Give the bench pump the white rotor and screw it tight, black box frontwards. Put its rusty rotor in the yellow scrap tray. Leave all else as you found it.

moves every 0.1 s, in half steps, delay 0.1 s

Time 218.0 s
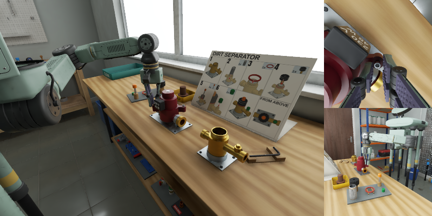C527 R485573415500600500400500501015e397520429

R494500498500372498500
R494500498500372500500
R494500496500374500500
R496500494500380500493
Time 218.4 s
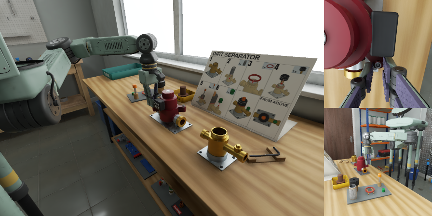C527 R484573414500600500437500423015e395513427

R496500496500422500500
hold
hold
R500500502500500500500
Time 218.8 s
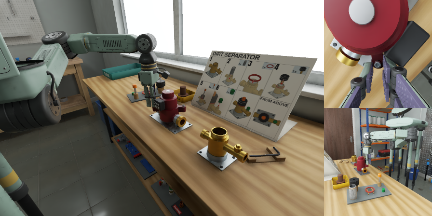C527 R484573414500600500466500406014e394509426

hold
hold
hold
R502500500500508500497
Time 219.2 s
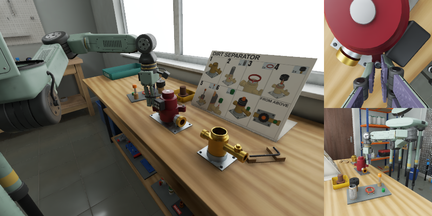C527 R484574414500600500467500406009e394509426

R502500502500550500500
R504500504500596498500
R506500504500622498500
R506498504500624500500
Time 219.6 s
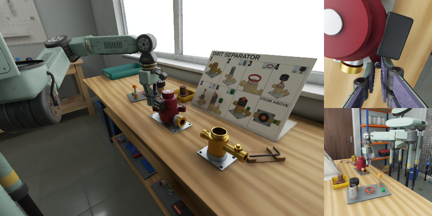C527 R484574415500600500422500437009e394515428

R506498502500626500500
R506498500500626500500
R506498498500626500500
R506498496500624500500
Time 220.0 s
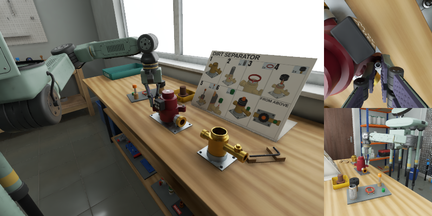C527 R486574415500600500402500522009e397523430

R504498496500624500500
R504498494500616500506
R502498496500578500500
R500500498500532500500
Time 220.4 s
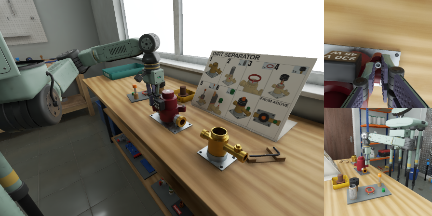C527 R487573414500600500444500583015e399528431

hold
R500500500500492500500
R498500502500450500500
R496500504500404500500
